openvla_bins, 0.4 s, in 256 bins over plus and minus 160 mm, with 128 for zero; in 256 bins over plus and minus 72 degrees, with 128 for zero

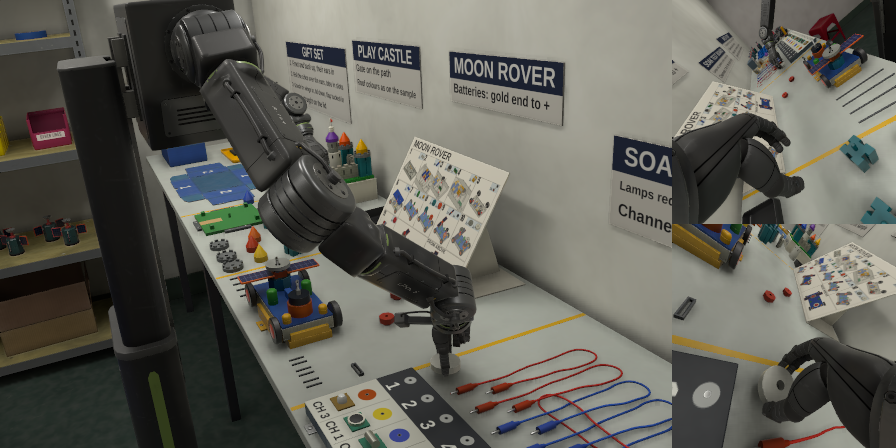R 188 235 1100, 10 93 35, 12 -36 93, 45, tips 13 10 105, 20 68 105, 5 68 105, -8 34 51, -17 33 46. L -63 -114 1672, 9 93 35, -53 -25 81, 42, tips 12 -12 105, 20 -66 105, 5 -66 105, -9 -34 55, -18 -33 50. Base. Camera 1451, -9 -93 -35

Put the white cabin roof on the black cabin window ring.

75 86 150 128 128 128 95 128 128 128 128 128 128 128 128 128 128 128 127 128 129 127 128 128 128 128 128 128 132 128 128 128 128 128 128 128 128 128 128 128 128 128 128 128 128 128 128
